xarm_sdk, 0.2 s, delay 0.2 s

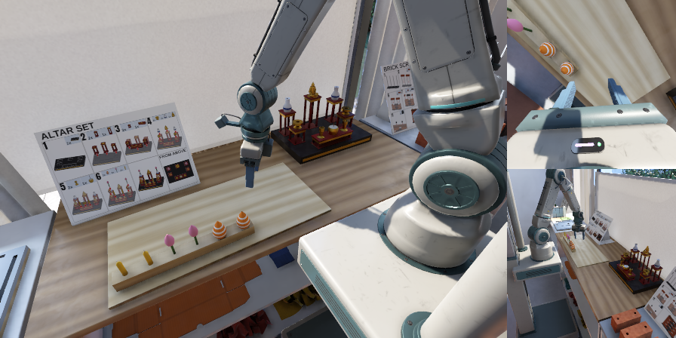R 402 217 166, 7 9 -99, 81 -58 1, 62. Base. Camera -99 413 587, 74 -30 -60, -41 -91 -6
arm.set_servo_cartesian([401.7, 216.8, 166.1, 179.6, -6.6, 54.3])
arm.set_gripper_position(478)
base.move(0.0, 0.0, 0.0)

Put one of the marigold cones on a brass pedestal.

arm.set_servo_cartesian([360.2, 307.2, 139.6, 180.0, -8.0, 59.2])
